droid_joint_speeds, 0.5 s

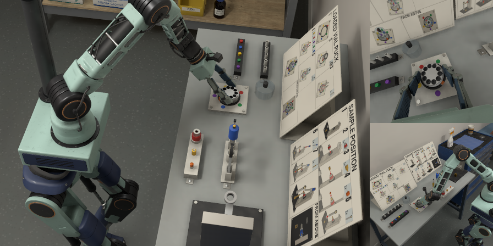R joints -34 43 22 113 84 -44 136, 486 341 43, 64 -4 -77, -7 -100 -1, 68. Torso joints 382. Base. Camera 492 -1057 1536, -7 63 -77, 99 13 2

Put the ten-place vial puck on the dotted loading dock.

[0.00, 0.01, 0.00, 0.00, -0.01, 0.00, 0.01, 0.42, 0.000, 0.000, 0.000, 0.000]
